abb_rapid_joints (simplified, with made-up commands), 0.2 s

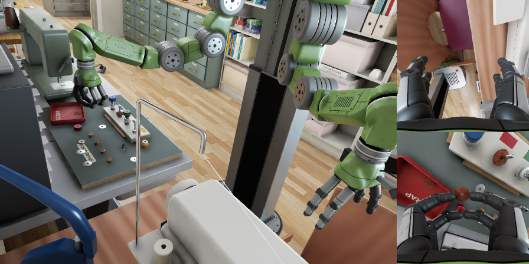R joints 15 14 45 50 125 142 -7, 567 -324 93, -1 1 -100, -46 89 1, 21, tips 18 -19 131, 18 18 131, -18 8 126, -18 -8 126. L joints 53 -17 93 40 113 157 -136, 332 526 181, 0 0 -100, 96 -28 0, 126, tips 18 74 147, 18 -74 147, -18 -74 147, -18 74 147. Torso joints 671. Base. Camera 904 659 625, -58 -63 -52, -78 61 12
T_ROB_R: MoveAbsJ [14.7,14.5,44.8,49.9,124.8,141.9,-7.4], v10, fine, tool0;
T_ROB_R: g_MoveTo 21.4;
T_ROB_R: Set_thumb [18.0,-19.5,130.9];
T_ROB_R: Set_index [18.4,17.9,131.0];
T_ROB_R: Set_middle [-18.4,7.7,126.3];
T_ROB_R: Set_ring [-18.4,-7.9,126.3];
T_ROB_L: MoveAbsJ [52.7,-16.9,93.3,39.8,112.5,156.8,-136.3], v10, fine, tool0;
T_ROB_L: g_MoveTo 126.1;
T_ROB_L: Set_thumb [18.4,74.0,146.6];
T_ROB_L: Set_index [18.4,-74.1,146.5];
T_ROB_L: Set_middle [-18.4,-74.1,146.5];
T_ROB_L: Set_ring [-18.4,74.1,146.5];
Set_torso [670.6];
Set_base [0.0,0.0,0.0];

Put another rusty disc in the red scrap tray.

T_ROB_R: MoveAbsJ [18.7,25.2,31.8,48.9,130.0,133.9,12.2], v300, fine, tool0;
T_ROB_R: g_MoveTo 6.5;
T_ROB_R: Set_thumb [18.1,-12.5,127.0];
T_ROB_R: Set_index [18.4,6.9,125.9];
T_ROB_R: Set_middle [-18.4,7.2,126.0];
T_ROB_R: Set_ring [-18.4,-7.4,126.0];
Set_base [0.2,0.0,0.0];
